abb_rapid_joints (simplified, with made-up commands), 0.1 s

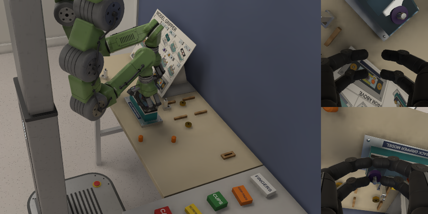R joints -29 -29 24 110 135 123 61, 320 -73 82, 11 2 -99, -26 97 -1, 0, tips 18 -10 128, 18 4 127, -18 17 130, -18 -16 130. L joints -16 -3 8 105 123 144 93, 411 106 94, 0 0 -100, -70 71 0, 19, tips 19 17 131, 18 -17 130, -18 -17 130, -18 17 130. Torso joints 817. Base. Camera -234 -1213 1050, 38 70 -60, 90 -42 8
T_ROB_R: MoveAbsJ [-29.1,-29.2,24.2,110.3,135.4,123.1,60.8], v10, fine, tool0;
T_ROB_R: g_MoveTo 0.0;
T_ROB_R: Set_thumb [18.4,-9.7,127.9];
T_ROB_R: Set_index [18.4,4.4,126.9];
T_ROB_R: Set_middle [-18.4,16.5,130.3];
T_ROB_R: Set_ring [-18.4,-15.9,130.1];
T_ROB_L: MoveAbsJ [-15.6,-2.7,8.4,105.0,123.2,143.6,93.5], v10, fine, tool0;
T_ROB_L: g_MoveTo 18.7;
T_ROB_L: Set_thumb [18.6,17.5,130.5];
T_ROB_L: Set_index [18.4,-17.2,130.2];
T_ROB_L: Set_middle [-18.4,-17.3,130.4];
T_ROB_L: Set_ring [-18.4,17.5,130.2];
Set_torso [817.1];
Set_base [0.0,0.0,0.0];

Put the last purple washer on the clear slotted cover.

T_ROB_R: MoveAbsJ [-28.9,-29.0,23.1,110.0,136.6,121.2,61.9], v50, fine, tool0;
T_ROB_R: g_MoveTo 8.1;
T_ROB_R: Set_thumb [18.4,-15.7,129.9];
T_ROB_R: Set_index [18.4,12.4,128.9];
T_ROB_R: Set_middle [-18.4,15.0,128.3];
T_ROB_R: Set_ring [-18.4,-14.9,128.2];
T_ROB_L: MoveAbsJ [-19.5,6.6,6.0,96.3,126.1,139.9,100.3], v400, fine, tool0;
T_ROB_L: Set_thumb [18.6,17.4,130.6];
T_ROB_L: Set_index [18.4,-17.5,130.3];
T_ROB_L: Set_middle [-18.4,-17.6,130.5];
T_ROB_L: Set_ring [-18.4,17.7,130.3];
Set_base [-0.1,-0.1,0.0];
